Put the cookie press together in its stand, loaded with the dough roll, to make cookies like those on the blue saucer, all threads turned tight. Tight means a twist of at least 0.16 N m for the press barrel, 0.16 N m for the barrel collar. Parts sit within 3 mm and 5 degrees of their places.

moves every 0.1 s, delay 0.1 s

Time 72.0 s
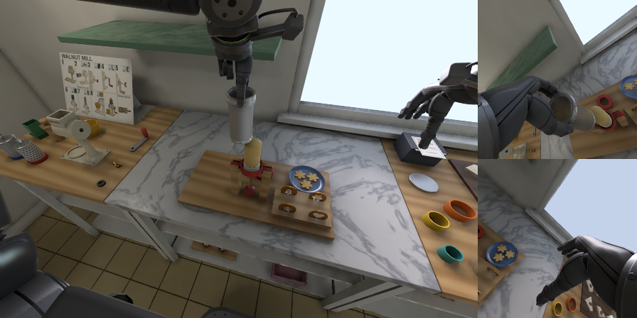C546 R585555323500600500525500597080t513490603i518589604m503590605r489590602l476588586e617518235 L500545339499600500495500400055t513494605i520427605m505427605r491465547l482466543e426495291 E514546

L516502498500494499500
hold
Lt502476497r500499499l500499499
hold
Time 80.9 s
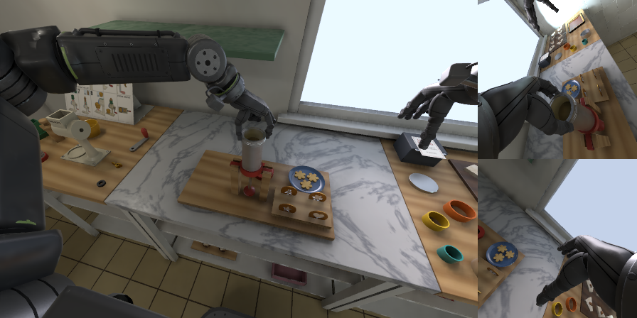C546 R585555323500600500525500597080t513490603i518589604m503590605r489590602l476588586e617518235 L507572339500600501401500489054t514493605i520427605m505426605r492467550l482467545e415524308 E514546

L500499498500553499500e527525520
L500499498499546499500
L500499498499531500500r500499499l500499499
hold
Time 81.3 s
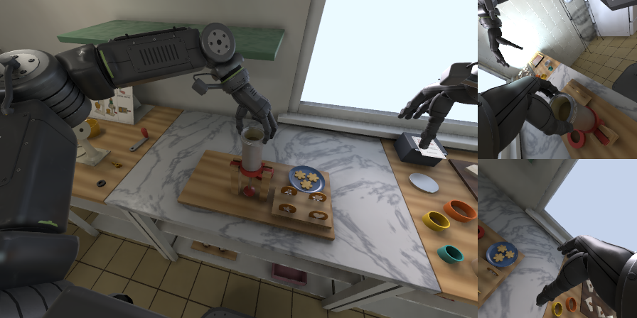C546 R585555323500600500525500597080t513490603i518589604m503590605r489590602l476588586e617518235 L507572339501600501413500549054t513493605i520427605m505426605r492467549l482467544e423533315 E514546

hold
L500499498500501500500
Lr499499499l500499500
Lt501469494i498516499m500516497
L500499499500499500500t500489499i499505500m500506499r501500500
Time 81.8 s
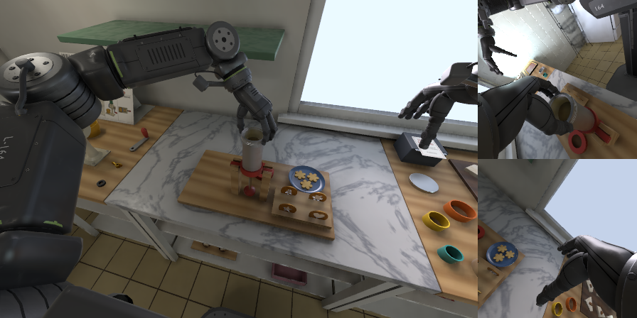C546 R585555323500600500525500597080t513490603i518589604m503590605r489590602l476588586e617518235 L507572339501600500417500556054t513493605i520427605m505426605r492466548l482466543e426534317 E514546

Lt500501500i500499500m500499500r501501501l500501500
Lt500501500i500499500
L499497498t500501500i500498500m500498500
L499494498t500501500i500498500m500498500
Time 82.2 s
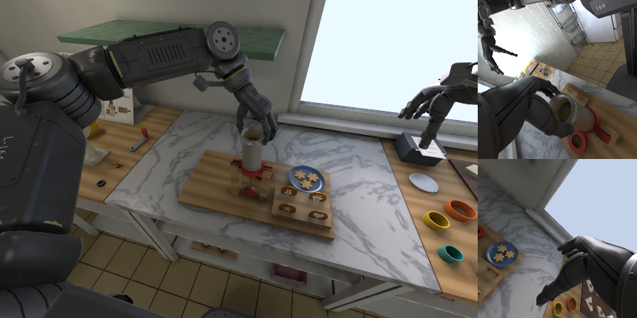C546 R585555323500600500525500597080t513490603i518589604m503590605r489590602l476588586e617518235 L507572339501600500416500555059t513496604i520425605m505425605r492466548l482466543e426534316 E514546

L499491499500497500500t500505499i500494500m500494500r500500501l500500501
L499490499500482500500t500510499i500490500m500490500r499500503e490490494
L499491499500465500500t500508500i499493500m501492500r499501503l501501504e478484487
L499494499500448500500t500504500m501497500r499500505e472477481
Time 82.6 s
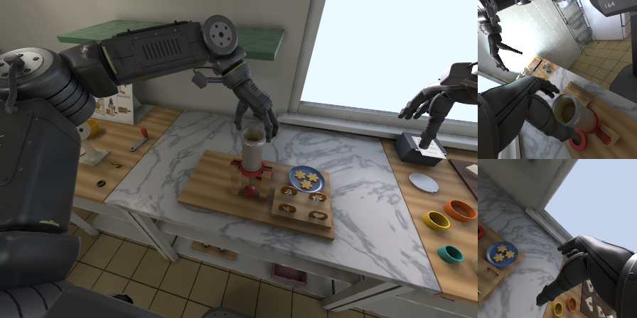C546 R584555323500600500525500597080t513490603i518589604m503590605r489590602l476588586e617518235 L507569339500600500410500544074t513503604i521416605m505417605r492466550l482466544e425533315 E514546

L498497498500439500500i500502500m501501500r500500504e474469476
L499498498500438499500t500499500i500502500m500502500
L500499498500440498500m500502500r500500502l500500501e497455475
L500499499500443498500l500500501
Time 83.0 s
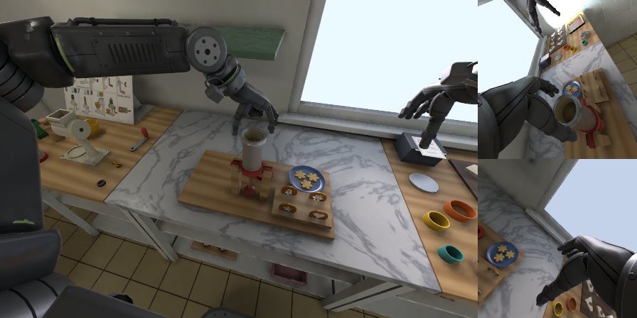C546 R585555323500600500525500597080t513490603i518589604m503590605r489590602l476588586e617518235 L507568339499600500404499473075t513505604i520417605m505416605r492467554l482467547e416522308 E514546

L500499499500443499500l500500501e521456481
L500499499500439500500l500500502
L500499499500435500500
L500500499501438500500
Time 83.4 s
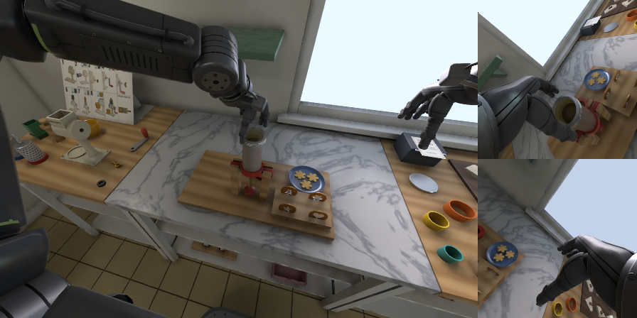C546 R585555323500600500525500597080t513490603i518589604m503590605r489590602l476588586e617518235 L507569339500600499439499421074t513505604i520417605m505417605r492467555l482467549e422507301 E514546

L500502500501446500500
L499506500501464500500
L499509499501481501500t500495500i500503500m500503500
L498509499t500493500i500505500m500505500
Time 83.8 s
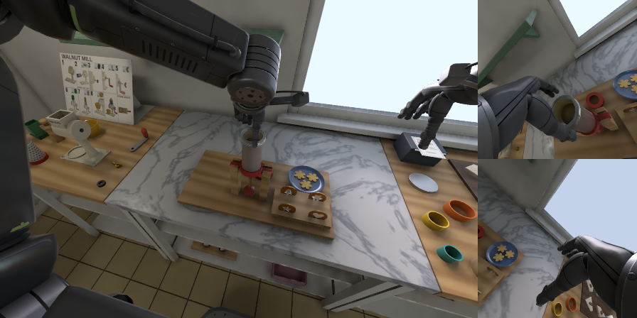C546 R584555323500600500525500597080t513490603i518589604m503590605r489590602l476588586e616518235 L507570339501600500504500400074t513504604i520418605m505417605r492467555l482467550e437498298 E514546

L498506499500499500500t500493500i500505500m500505500
L499502499500500500500t500493500i500505500m500505500
L499500499t499493500i500505500m500505500
Lt499499500i500505500m500505500
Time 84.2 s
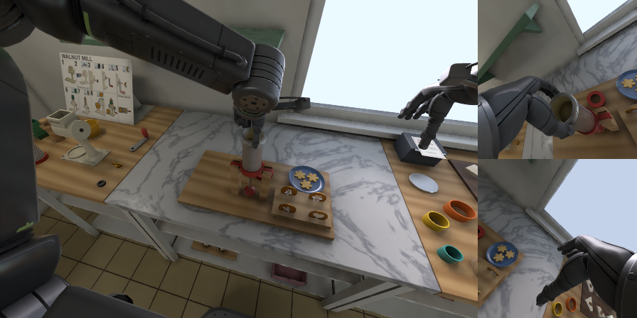C546 R585555323500600500525500597080t513490603i518589604m503590605r489590602l476588586e617518235 L507572339501600500506500400059t513496604i520424605m505424605r492467555l482467550e440498299 E514546

L499500499500503500500i500499500m500505500
L499500499500515500500t501484499i500506500m500506499r500500499l500500499
L499500499500530500500t502467495i499513499m500511498r500500498l501500498e472511504
L498500499500545500500t503457489i499520498m500518496r500500497
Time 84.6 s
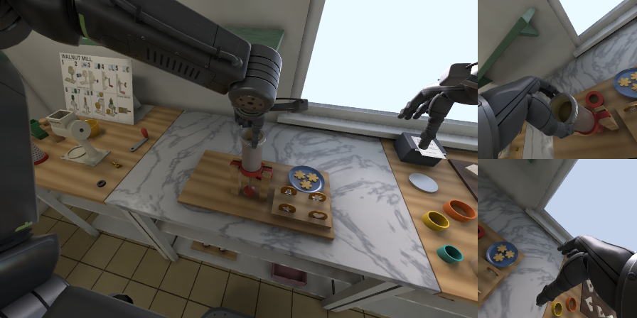C546 R585555323500600500525500597080t513490603i518589604m503590605r489590602l476588586e617518235 L507572339500600500496500400056t513495604i520426605m505426605r492467555l482467549e438499299 E514546

L498500499500553500500l501500498e454526508
L498499500500555499500i498522497m500521495r500500498l500500498
L499500500501554499500r500500498l500500498
L499500500501551499500t503460488r500500498l500500498
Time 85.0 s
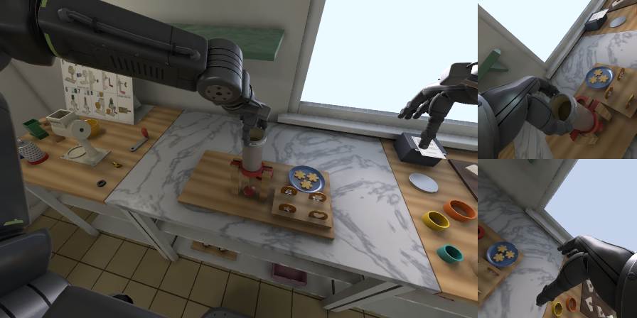C546 R585555323500600500525500597080t513490603i518589604m503590605r489590602l476588586e617518235 L507572339500600499437499422054t513493604i520426605m505426605r492467552l482467547e424507302 E514546

L499500500501549499500
L499499500500549499500r500500498l500499498e490539517
L499500500500551499500
L500500500500554499500
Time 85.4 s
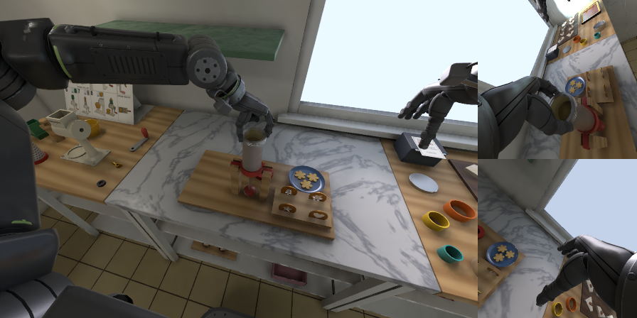C546 R585555323500600500525500597080t513490603i518589604m503590605r489590602l476588586e617518235 L507572339500600500404500473053t514493604i520426605m505426605r492467550l482467545e415521307 E514546

L500500499500556499500t502460488m500521496r500499498l500499499e521532522
L500500498500554499500
L500499498500547499500t501469493i499516499m500516497r500499499
L500499498499531500500t500489499i499506500m500506499r500500501
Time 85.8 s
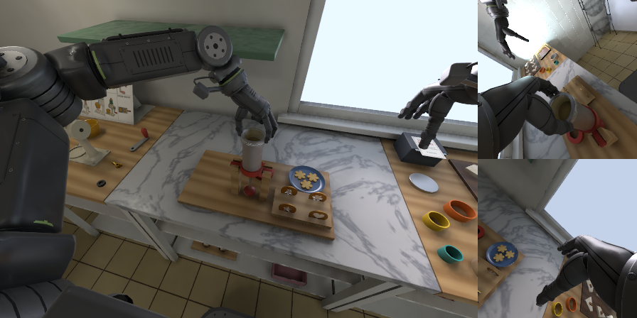C546 R585555323500600500525500597080t513490603i518589604m503590605r489590602l476588586e617518235 L507572339501600501408500539054t514493604i520426605m505426605r492466548l482465543e421532314 E514546

Lt500501500i500499500m500499500l500501501
Lt500501500r500501501
L499497498t500501500i500498500m500498500
L499494499500499500500t500501500i500498500m500498500
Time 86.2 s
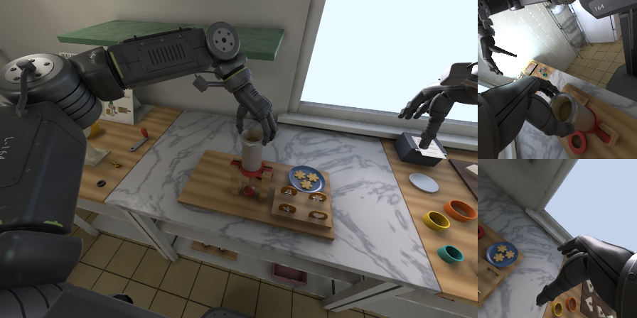C546 R584555323500600500525500597080t513490603i518589604m503590605r489590602l476588586e617518235 L507572339501600500417501556058t514496604i520425605m505425605r492467549l482466544e426535317 E514546

L499491499500496500500t500505500i500495500m500494500r500500501l500500501
L500490499500482500500t499510499i500490500m500490500r500500502l501501503e489489493
L499491499500465500500t499508500i500493500r500499504e478483487
L499494499500448500500t499504500m500497500l500500503e471475480
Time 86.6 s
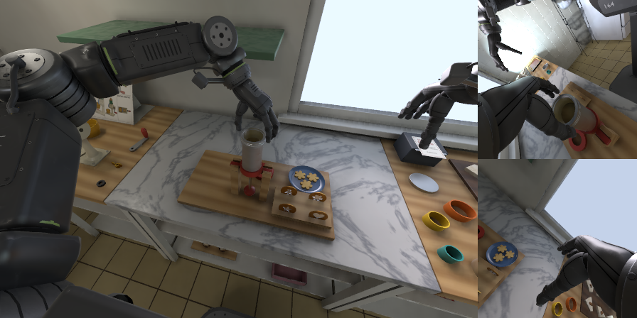C546 R584555323500600500525500597080t513490603i518589604m503590605r489590602l476588586e617518235 L507569339500600500410500544074t514503604i520416605m505416605r492467551l482467546e425533316 E514546

L498497498500439500500i499502500m500501500r500499503l500500502e473469476
L499498498500438499500m500503500r500500502
L500499498500440498500r500500502l500500501
L501499498500442499500l500500501e511451476
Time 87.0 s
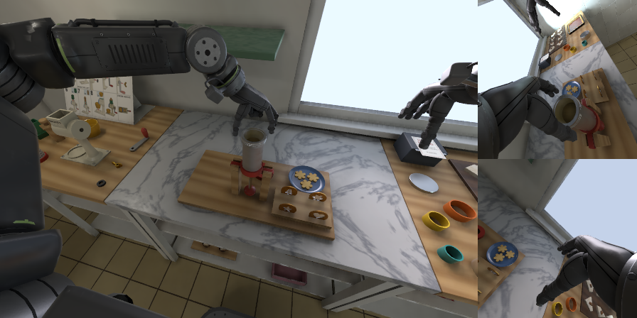C546 R585555323500600500525500597080t513490603i518589604m503590605r489590602l476588586e617518235 L507569339499600500404499473075t513505604i520417605m505417605r492466554l482467549e416522308 E514546

L500499498500443499500t500499500l500500501e522455480
L500499499500439500500e533461486
L499499500500436500500
L500500500501438500500
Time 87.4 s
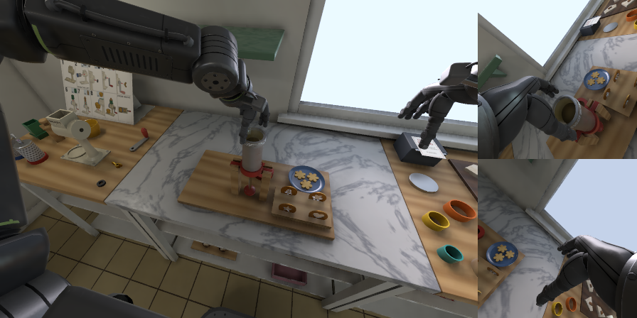C546 R585555323500600500525500597080t513490603i518589604m503590605r489590602l476588586e617518235 L507569339500600499447499415074t513504604i519417605m505417605r492466555l482467550e422507301 E514546

L500502500501446500500e551477494
L500506499501463501500
L499509499501481501500t499496500i500503500m500503500
R498499499 L498509499t499494500i500505500m500505500
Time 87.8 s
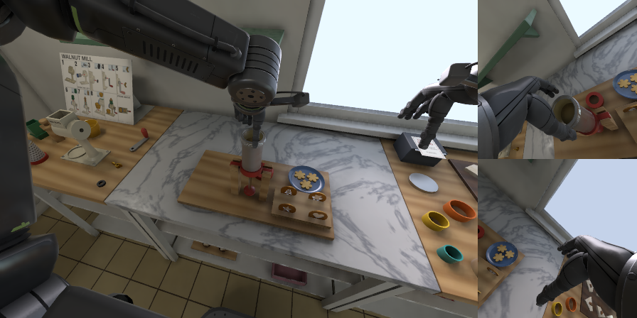C546 R584555323500600500525500597080t513490603i518589604m503590605r489590602l476588586e616518235 L507570339501600500504500400073t513503604i519417605m505417605r492466555l482467550e437498298 E514546

Lt500494500i500505500m500505500
Lt500494500i501505500m500505500
L499501499t500494500i500505500m500505500
Lt500494500i500505500m500505500
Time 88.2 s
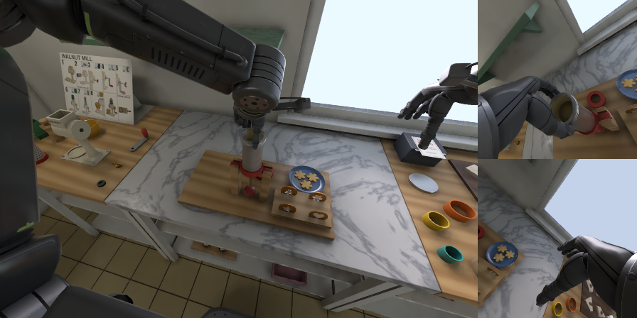C546 R584555323500600500525500597080t513490603i518589604m503590605r489590602l476588586e617518235 L507572339500600500506500400060t513496604i520424605m505424605r492466555l482467550e440498299 E514546

L500500499500503500500t500499500i500501500m500505500
L499500499500515500500t500492500i500504500m500503500
L499500499500530500500t501476498i499511500m500510499r500500498l501500499
L499500499500545500500t503462492i499518499m500517497l501500498e459519506
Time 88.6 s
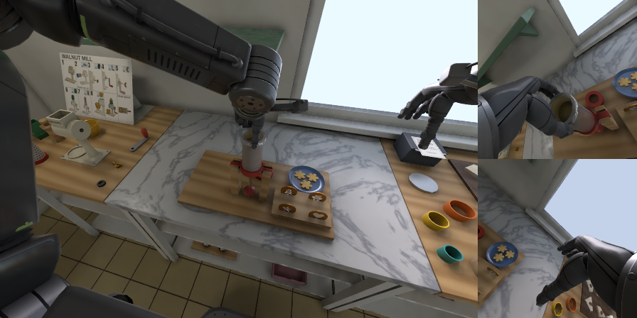C546 R584555323500600500525500597080t513490603i518589604m503590605r489590602l476588586e617518235 L507572339500600500496500400056t512495604i520426605m505426605r492466555l482467550e438499299 E514546

L499500499500553499500t503460490i499521498m500519496r500500497
L499500499501555499500t504460489i499522497m500521495l500500498
L499500500501553499500r500500498l500500498e463533510
L499500500501551500500r500500498
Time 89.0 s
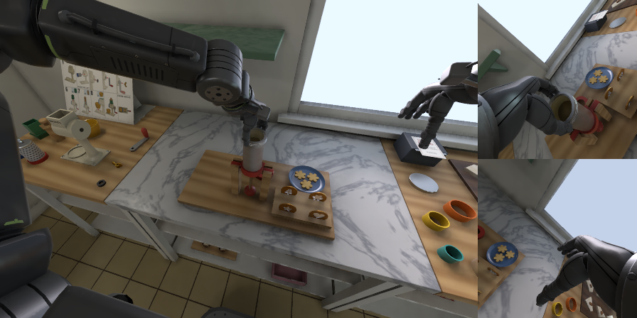C546 R585555323500600500525500597080t513490603i518589604m503590605r489590602l476588586e617518235 L508572339500600500437500422053t513493605i520426605m505427605r492466552l482467547e423507302 E514546

L499500500501549500500r500500498l501499498
L499500500500549500500
L499500500500550500500r500500498l500500498
L499500499500554500500e510537521
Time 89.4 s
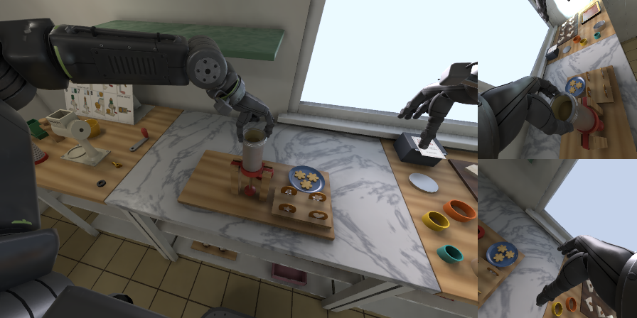C546 R585555323500600500525500597080t513490603i518589604m503590605r489590602l476588586e617518235 L507572339500600500404500473053t514493605i521426605m505427605r492466550l483466545e415521307 E514546

L499500499500557499500
L500500499500554499500t501460489r499499498l500499499e528524520
L500500498500546499500
L500499498500530500500
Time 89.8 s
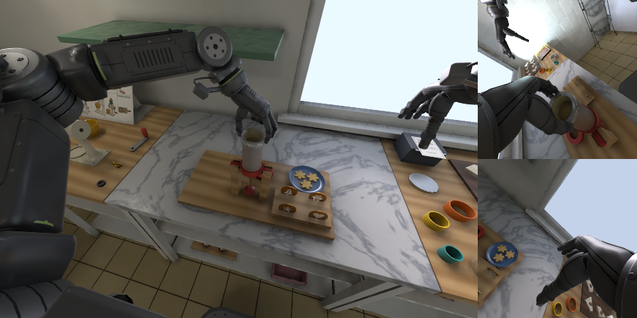C546 R584555323500600500525500597080t513490603i518589604m503590605r489590602l476588586e617518235 L507572339501600500405500532053t514493605i521426605m505427605r492466548l482467544e421533314 E514546

L499499498500515500500
hold
hold
hold
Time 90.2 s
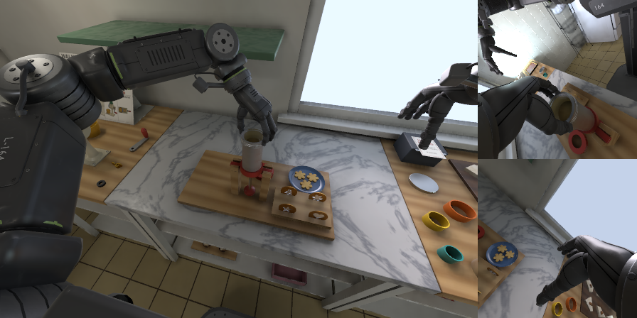C546 R584555323500600500525500597080t513490603i518589604m503590605r489590602l476588586e617518235 L507572339501600500417501556053t513493605i521426605m505427605r491465547l482466543e426535316 E514546

L500500499500499500500t502469493i498517499m500515497r500499500l500499500
Lt500489499i499506500m500505499l500499500
L499499499t500501500i500499500m500499500r500501500l500501500
L499497499t500501500i500498500m500499500r500501500l500501500
L499494499t500501500i500498500m500498500
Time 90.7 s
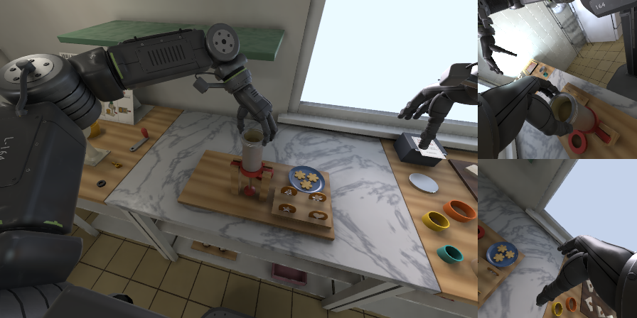C546 R584555323500600500525500597080t513490603i518589604m503590605r489590602l476588586e617518235 L507573339501600500417501555056t512495604i520426605m505426605r491465548l482465543e426535317 E514546

L499491499500497500500t500501500i500498500m500498500
L499490499500482500500t501505500i500495500m500495500r500500501l501500501e489489493
L499491499500465500500t501510499i500490500m500490500r500501502e478484487
L499494498500448500500i499494500r500501505l501501504e472477481
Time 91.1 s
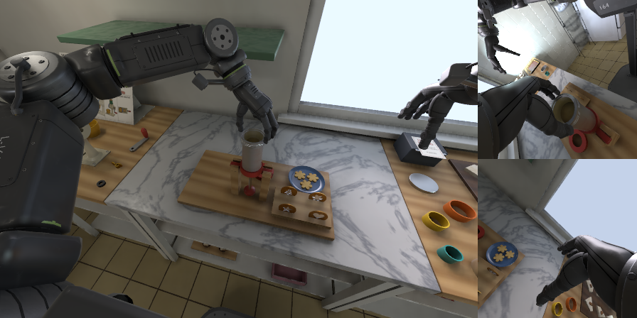C546 R584555323500600500525500597080t513490603i518589604m503590605r489590602l476588586e617518235 L507570339501600500413500549062t512497604i521422605m505423605r491466548l482466543e425533316 E514546

L499497498500439500500t500505500m500496500r500500504l500501503e473469476
L499498498500438499500t500501500i500502500m500501500r500500503
L500498498500441498500t500499501m501503500r500500502l500500501
L500499498500443498500i500501500l500500501e511452476
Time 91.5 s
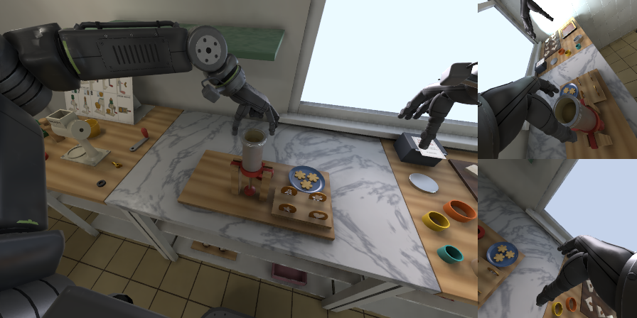C546 R584555323500600500525500597080t513490603i518589604m503590605r489590602l476588586e617518235 L507569339499600500400499491077t513506604i520416605m505415605r492466552l482467547e416523308 E514546

L500499499500443499500r500500502l500500501e522456481
L499499499500439500500t500499500l500500501e533462487
L500499500500435500500l500500501
L500500500501438500500r500500501l501500501
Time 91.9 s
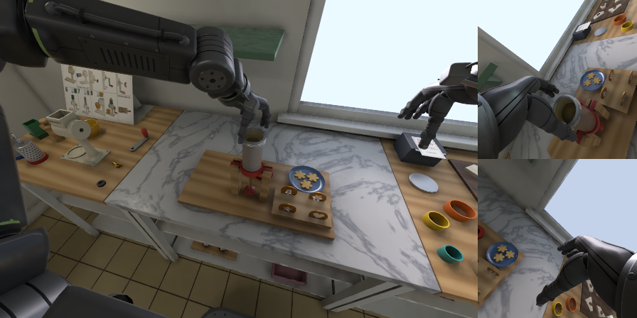C546 R584555323500600500525500597080t513490603i518589604m503590605r489590602l476588586e617518235 L507569339500600499438499421074t513504605i520417605m506418605r492467554l482467548e421507301 E514546

L500502500501446500500l501500501e551477494
L500506499501463500500l500500501
L499509499501480500500t500497500i500503500m500503500l500500501
L498508499t500495500i500505500m500505500
